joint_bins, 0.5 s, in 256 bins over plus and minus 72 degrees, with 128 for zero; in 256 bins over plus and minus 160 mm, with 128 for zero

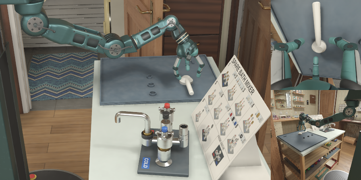R joints -16 58 55 -29 -78 -134, 709 127 71, 12 3 -99, -85 52 -9, 77, tips 0 -45 153, 43 25 153, -40 23 152. Torso joints 556. Base. Camera 468 -1632 956, 0 88 -48, 100 -1 -1

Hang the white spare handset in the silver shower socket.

126 140 102 136 137 115 131 128 128 128 127 127 128 128 128 128 128 128 128 128
